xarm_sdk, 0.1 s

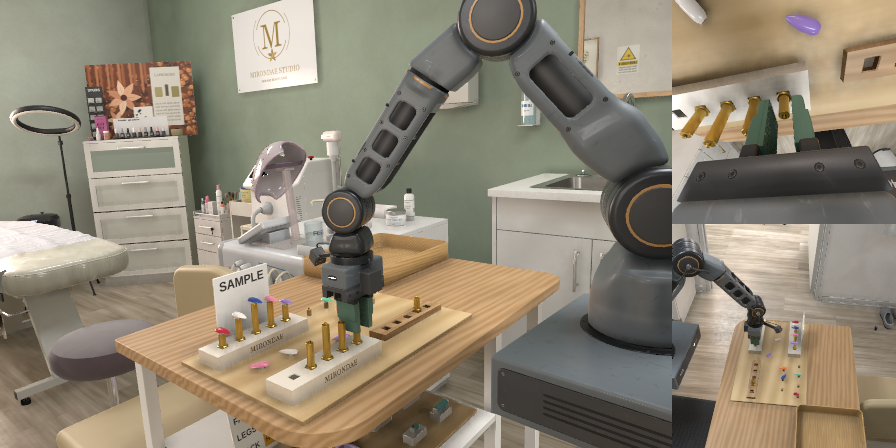R 437 171 70, -1 -1 -100, 5 -100 0, 19. Base. Camera -126 741 391, 71 -68 -19, -70 -71 -5
arm.set_servo_cartesian([436.9, 170.7, 70.5, 179.7, 0.5, 3.0])
arm.set_gripper_position(176)
base.move(0.0, 0.0, 0.0)

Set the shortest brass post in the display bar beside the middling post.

arm.set_servo_cartesian([437.7, 164.2, 104.3, 179.7, 0.5, 3.0])
base.move(0.1, 0.0, 0.0)
